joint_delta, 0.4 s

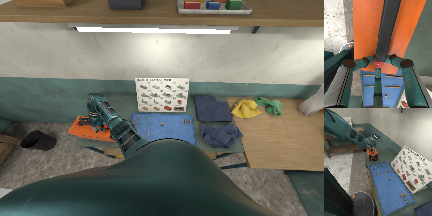R joints -55 44 54 40 -108 82, 311 453 147, -1 0 -100, 96 -29 -1, 27, tips 0 -21 153, 20 11 153, -19 11 153. Torso joints 783. Base. Camera 98 14 844, 53 10 -84, 19 -98 0

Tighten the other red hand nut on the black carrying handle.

R500498505501501506478t500519490i476487485m523486486 B500500500
